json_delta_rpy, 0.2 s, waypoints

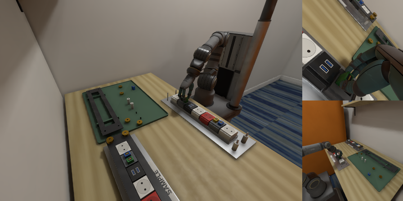R 354 123 73, -3 5 -100, 100 7 -3, 16, tips 13 25 104, 18 53 105, 4 54 106. Base. Camera 790 554 453, -40 -73 -55, -87 50 -3

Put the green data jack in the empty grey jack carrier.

{"arm": {"position": {"x": -2.7, "y": 2.1, "z": -8.2}, "rotation": {"roll": -3.2, "pitch": -2.8, "yaw": 0.0}, "grip": 0.01, "thumb": {"thumb_x": 0.8, "thumb_y": 11.6, "thumb_z": -3.2}, "index": {"index_x": -0.4, "index_y": -6.1, "index_z": -2.3}, "middle": {"middle_x": 0.1, "middle_y": -3.2, "middle_z": -1.5}}, "base": {"forward": 0.0, "left": -0.1, "turn_left": 0.0}}
